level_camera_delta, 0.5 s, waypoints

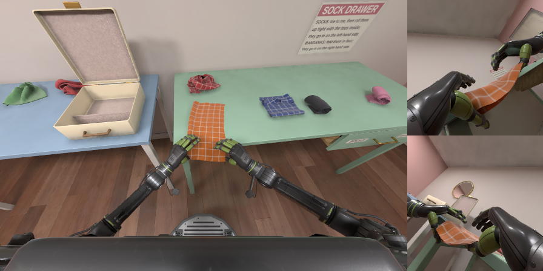R 67 521 318, -73 43 53, -34 -90 26, 36, tips 15 22 124, 21 73 125, 4 74 125, -13 72 122, -27 74 109. L -44 551 353, 64 37 67, -26 93 -26, 94, tips 14 8 124, 21 -102 125, 4 -101 125, -13 -102 122, -28 -100 105. Base. Head 0 52. Camera 720, 0 79 62, 100 0 0

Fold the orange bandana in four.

R502496498497507496488t500506500i500493500m500493500r500494500l500493500 L500502492500496499501t501501500i500500500m500499500r500500500l500499500 B500500500
